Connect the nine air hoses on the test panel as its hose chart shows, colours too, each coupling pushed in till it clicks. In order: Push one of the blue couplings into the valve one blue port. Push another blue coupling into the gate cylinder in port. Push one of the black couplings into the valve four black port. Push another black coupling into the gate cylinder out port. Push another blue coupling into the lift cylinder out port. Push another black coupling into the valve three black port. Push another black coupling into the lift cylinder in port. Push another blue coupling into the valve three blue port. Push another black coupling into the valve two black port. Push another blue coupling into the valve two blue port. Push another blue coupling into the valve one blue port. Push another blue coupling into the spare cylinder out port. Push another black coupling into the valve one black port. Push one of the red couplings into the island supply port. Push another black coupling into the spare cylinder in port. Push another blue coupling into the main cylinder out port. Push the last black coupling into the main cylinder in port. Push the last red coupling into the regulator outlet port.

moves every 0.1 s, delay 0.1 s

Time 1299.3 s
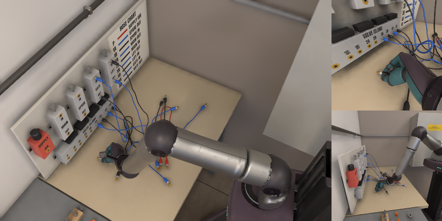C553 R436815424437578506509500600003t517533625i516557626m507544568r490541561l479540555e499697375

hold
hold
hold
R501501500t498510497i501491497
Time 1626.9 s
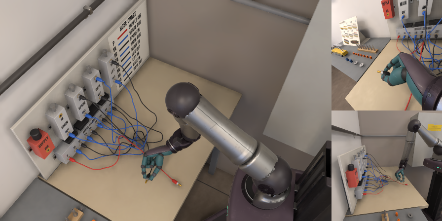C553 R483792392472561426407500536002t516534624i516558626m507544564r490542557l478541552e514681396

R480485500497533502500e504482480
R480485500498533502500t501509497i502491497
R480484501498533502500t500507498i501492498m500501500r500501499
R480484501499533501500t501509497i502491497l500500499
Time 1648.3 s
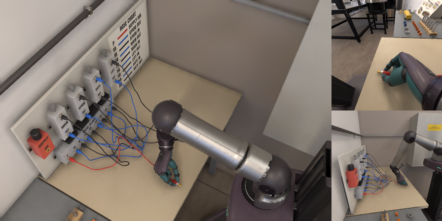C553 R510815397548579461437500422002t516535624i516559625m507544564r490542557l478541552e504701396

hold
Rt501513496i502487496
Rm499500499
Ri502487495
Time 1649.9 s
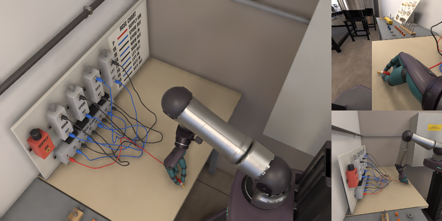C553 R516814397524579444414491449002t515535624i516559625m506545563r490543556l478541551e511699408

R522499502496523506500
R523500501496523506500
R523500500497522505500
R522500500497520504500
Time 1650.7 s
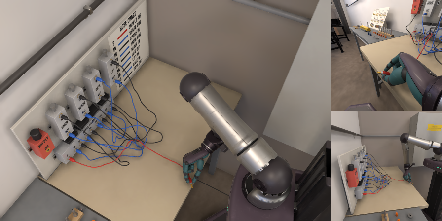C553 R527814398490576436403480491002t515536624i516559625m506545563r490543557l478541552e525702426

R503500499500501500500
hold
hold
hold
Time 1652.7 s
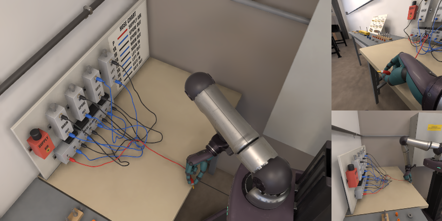C553 R529816397482573434405471494001t516536624i516561625m506544568r490541561l478540555e529708431

Rr500500501
Rm500500501
R501501500
Rt500503500i501494499m500500501r500499501l500499501
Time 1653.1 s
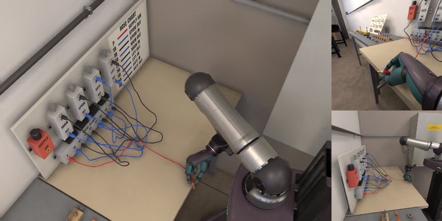C553 R529816397482573434405471494002t515535624i515561625m506544569r490542562l479540555e529709431

Rt501508498i502489497r500499500l500499500
R501500500t501513496i503484495m500501498r499500498l500500498
R501498499t501514495i503484494m500500497
R500494500500500497500i502484494m500500497r500500497l501501498
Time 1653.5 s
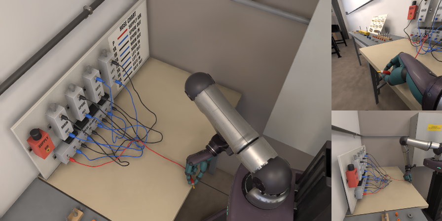C553 R529816398482573434405471494001t515536624i516560625m506544568r490541561l479540555e529709431

R491487501499502484500t501512496i501486495m500500497r500501497l500501498
R479479502498504470500t501507498i500492498m500500497l500501498
R463473502495510471500t501506498i501493498m500501498r500501498
R450470501493516481500t501507498i501492498r500501499
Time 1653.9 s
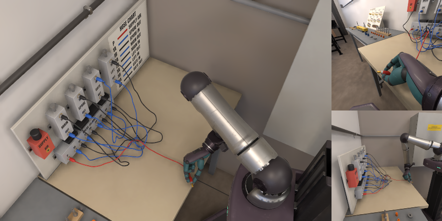C553 R526812398494575434401488496001t515536624i516560625m506544564r490542558l478541552e525702426

R445471499492522492500t501509497i502490497m500501499r500501499
R445473497492525498500t501511496i502489496l500501499
R448477494493526501500t501507498i501493498
R452479493493526502500e499480482
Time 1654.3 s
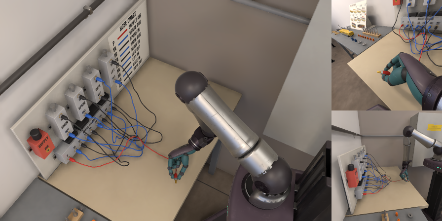C553 R509803398487570430402500518002t515535624i516559625m507545563r490543557l478542551e521689414

R455481491494526503500t501508498i501492498
R458482491494527503500t501507498i501493498
R460483490495527503500
R462484490496527503500t500508498i501491497
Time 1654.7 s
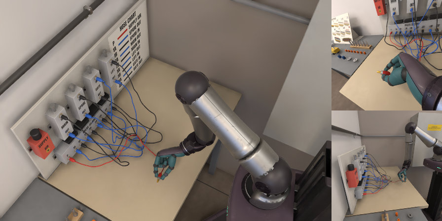C553 R494798395466565432410500544002t515535624i516560626m507545563r490543557l478542551e521683408

R463485489497527503500t501510497i502490496
R464484488497528503500t500509497i501492497r500500499
R465485488498528502500t501507498i501494498
R465484488498528502500t501509498i501492498
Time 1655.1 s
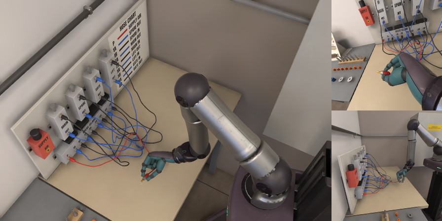C553 R481793392446561442427500568002t515535624i516559625m507545563r490543556l478542551e520678402

R466485489499528501500t501508498i501493498
R466484489499528501500t501509497i502491497
R466484490500528500500t501511496i502489496
R465483490500528500500t501512496i502488496
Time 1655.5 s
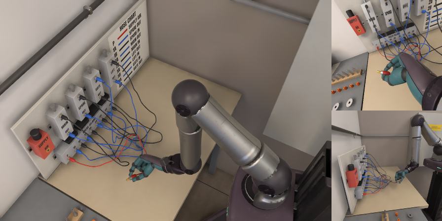C553 R469788389430559459450500586002t515535624i516559625m507545563r490543556l478542551e518674392

R465483491500528499500t501514495i501487495
R464482492501528498500t502515495i502485495
R463481493501528497500m500500499
R461480494500527496500
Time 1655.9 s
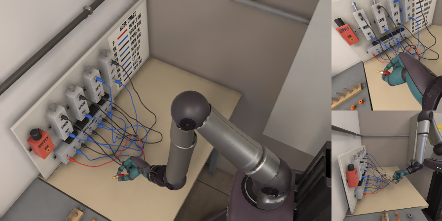C553 R458783388422560482476499597002t515536624i516559625m507545563r490543556l478542551e517669378

R460480495500527495500
R458479497499527495500
R457479499499527494500
R455478501498527493500
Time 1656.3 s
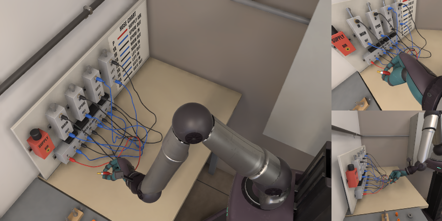C553 R445777387423564504505499600002t515535624i516559625m507545562r490543556l478542551e518666367

R451478504497526491500t501513496i502488496
R448477507496526490500t500508498i501492498
R442477512495524489500t500506498i501494498m500500501
R439478515494522488500r500500501
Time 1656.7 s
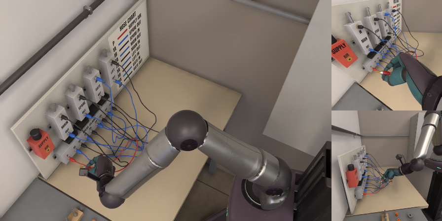C553 R430770389433570523532500595002t515535624i516559626m507545562r490543556l478542551e515669364

R439480519494518489500t501508498i501492497
R442483521494514491500t501510497i501490497
R453487520496509494500t502512496i502489496r500500499
R464491518497506496500t502513496i502487496
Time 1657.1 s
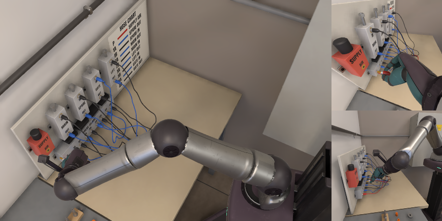C553 R411765394447579531550500587002t515535624i516559625m507545563r490543557l478542551e505683367

R478494513t502515495i503486495
Ri503485494m500500499
Rt502513496i502487495
Rt501508498i500492497r499501500
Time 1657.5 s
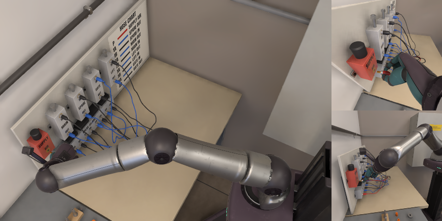C553 R404764398450581531553500585002t515536624i517559625m507545563r490543556l478542551e500694367

Rt501506498i500494498
Rm500500501r500500501
Rl501499501
Rm500500502
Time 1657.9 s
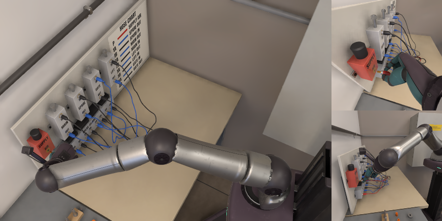C553 R403763398450581531553500585003t515535624i516559625m507545563r490543556l478542551e499695367

hold
R501498502
hold
hold
hold
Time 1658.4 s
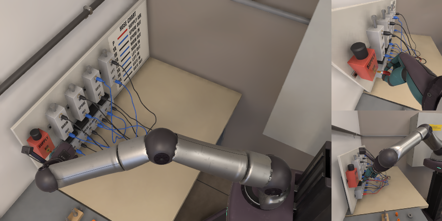C553 R403763398450581531553500585002t515535624i516559625m507545564r490543557l479541552e499695367

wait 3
R498499502498504496500
R495498503496508493500
R494499503496508493500
R496500503497506495500
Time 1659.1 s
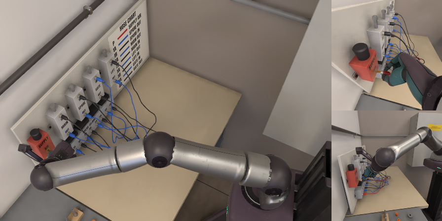C553 R402763399455583532557500582002t515535624i516560625m507545564r490543557l479541552e498699367

hold
R502499502499501499500
R502499501
hold
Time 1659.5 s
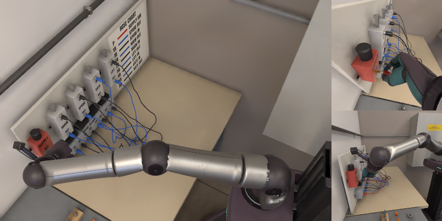C553 R401763399459585531560499580002t515535624i516560625m507545564r490543557l479541552e495707365

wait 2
R501498500
hold
R500498501
R500498502
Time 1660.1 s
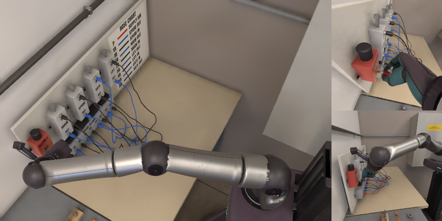C553 R401763399459586531560499580002t515535624i516560625m507545564r490543557l479541552e495708365

R499499503
R499499503
hold
hold
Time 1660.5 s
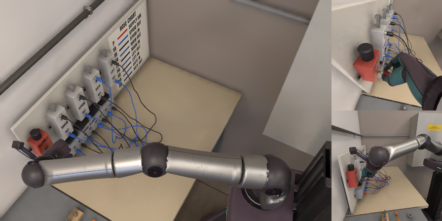C553 R400763400459586531560499580002t515535624i516560625m507545564r490543557l479541552e495710365

hold
Rt502507498i501492497
Rt502509498i501490497m500500499
Rt503510497i502489496r500500499
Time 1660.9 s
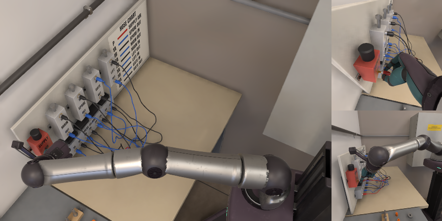C553 R400763400459586531560499580002t515535624i516560625m507545564r490543557l479541552e495710365

Rt503514496i502486496l500501499
R501499501t503517494i503483493
R500499502t503518494i503482493
R499499502500501500500i503481493m500500499
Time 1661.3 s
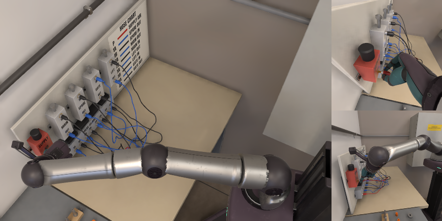C553 R400763400459586531560499580001t515536624i516559625m507545563r490543556l478542551e495711365

Rt504518493
hold
R500500502
hold
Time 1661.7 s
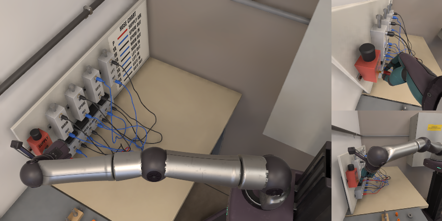C553 R400763400459586532560499580001t514537624i516560625m507545563r490543556l478542551e494714364

R500500502
R500500502501500501500
R499500502
R499499502501501501500
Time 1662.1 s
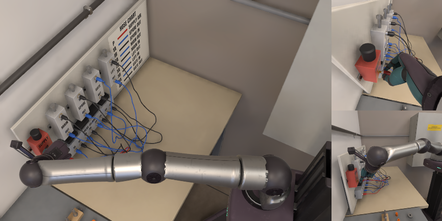C553 R400763400459586532561499580000t514537624i515560626m507545563r490543556l478542551e494716363

R499499503
R500500503500501501500
R500499503
hold
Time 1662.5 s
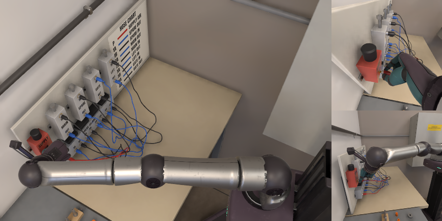C553 R399763400459585533561499579000t514537624i515560626m507545563r490543556l478542551e493721362

R500499503
hold
Rt506516495i504480492
hold
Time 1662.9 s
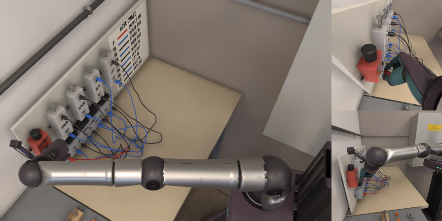C553 R399763400459585533561500579000t514537623i515560626m507545563r490543556l478542551e493723361

hold
R501499501t503508497i501489496e502492502
R502499500501500501500t499500500i499500500e502480504
R503499500502500505500t500498500i499502500
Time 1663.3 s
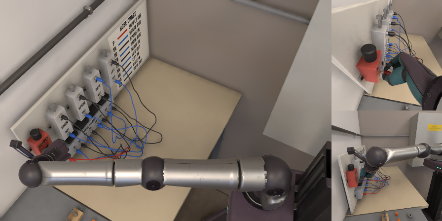C553 R399763400459585533561499579000t514537624i517560626m507545562r490543556l478542551e493723361

R505500499503500509500t500496500i499503500
R508500499503500512500
R510501497504500514500
R513503496505500518500t501498500m500500502r500498502l500499501
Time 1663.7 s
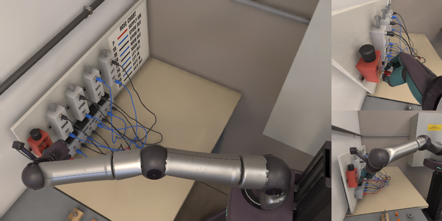C553 R399763400453581535561502579006t513534624i516563626m507545562r490543556l478542551e495709364

R514504495507501522500m500499507r500499504l501498505
R516505495508501526500t501498501i500499500m500499505l500498504
R516506495508501528500m500497505r500499506l501498504
R514506496509501528500m500498504l501498503
